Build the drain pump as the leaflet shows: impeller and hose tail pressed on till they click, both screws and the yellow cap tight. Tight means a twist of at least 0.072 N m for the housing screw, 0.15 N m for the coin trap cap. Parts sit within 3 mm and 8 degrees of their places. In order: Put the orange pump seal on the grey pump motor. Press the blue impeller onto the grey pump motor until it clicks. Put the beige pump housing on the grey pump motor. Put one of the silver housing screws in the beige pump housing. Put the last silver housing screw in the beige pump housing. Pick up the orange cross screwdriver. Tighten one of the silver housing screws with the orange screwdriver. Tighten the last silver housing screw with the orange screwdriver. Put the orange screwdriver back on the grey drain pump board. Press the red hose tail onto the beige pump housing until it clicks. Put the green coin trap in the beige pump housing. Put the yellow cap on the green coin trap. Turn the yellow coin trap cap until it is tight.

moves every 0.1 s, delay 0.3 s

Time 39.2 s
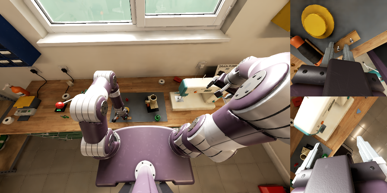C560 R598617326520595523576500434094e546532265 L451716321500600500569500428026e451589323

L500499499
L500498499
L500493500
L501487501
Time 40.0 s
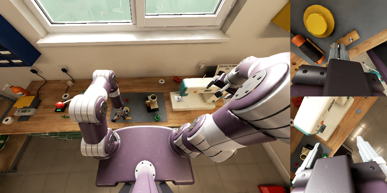C560 R598617326520595523576500434094e546532265 L452713322500600500569500428008e452585322

Re500501500 L523463517500510500500e519465503
Re500502500 L522468516500508500500e517470504
L522470517500508500500e516476496
L528470522499510500500e516478489
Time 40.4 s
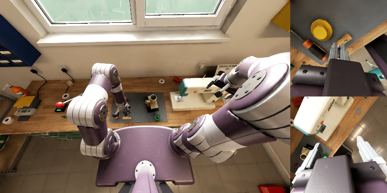C560 R598617326520595523576500434094e546532265 L459699328500600500560500420008e459571320

Re501499501 L536469527500511500500e518482488
L541472530500511500500
L543476532500511499500
L545481534500510499500
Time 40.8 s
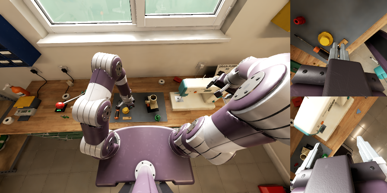C560 R598617326520595523576500434094e546532265 L470687337499600500549500413008e467562317

L545486535500510499500
L545491535500509499500
L545497535500508499500
L543509533501507499500
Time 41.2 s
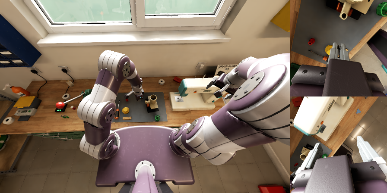C560 R598617326520595523576500434094e545532265 L488678351499600500535500406008e475562317

L539522530501506499500
L527535522501505499500
L515542513
L505539505
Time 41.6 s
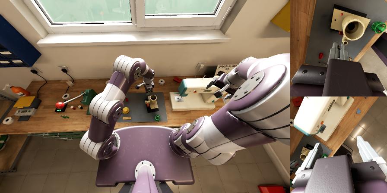C560 R598617326520595523576500434094e545532265 L506679365499600499524500403008e484576323

L501528500
L499515498501501499500
hold
L498500499
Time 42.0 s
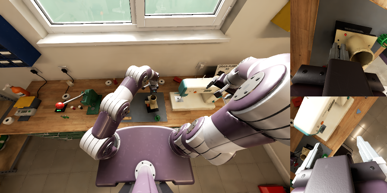C560 R598617326520595523576500434094e545532265 L512694370499600499521500402008e488590327

hold
hold
hold
L499501499
